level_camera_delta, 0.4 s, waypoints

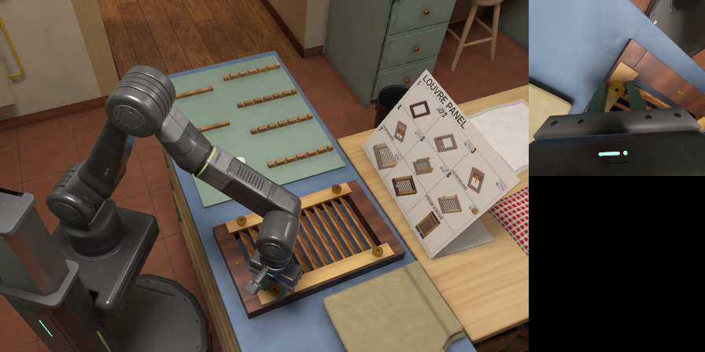R 29 1063 550, 0 100 0, -87 0 49, 33. Base. Camera 2001, 0 76 65, 100 0 0

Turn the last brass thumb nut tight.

R500500500501404500500 B500500500
